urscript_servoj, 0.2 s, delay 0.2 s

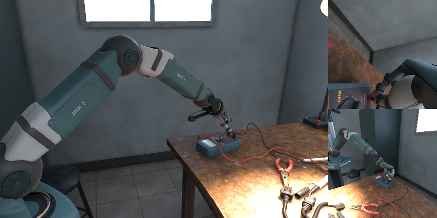R joints 19 47 77 4 -40, 766 -251 59, 20 -48 -85, 97 21 11, 0, tips 14 45 123, 23 49 124, 6 45 63. Torso joints 471. Camera -156 -484 485, 81 47 -35, 50 -86 0
servoj([0.3274, 0.8181, 1.3486, 0.0666, -0.6987])
rq_move(255)
set_thumb([0.014, 0.045, 0.123])
set_index([0.023, 0.049, 0.124])
set_middle([0.006, 0.045, 0.063])
set_torso([0.471])

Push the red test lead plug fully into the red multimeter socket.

servoj([0.3291, 0.8243, 1.3498, 0.0686, -0.7005])
set_thumb([0.017, 0.058, 0.117])
set_index([0.020, 0.037, 0.118])
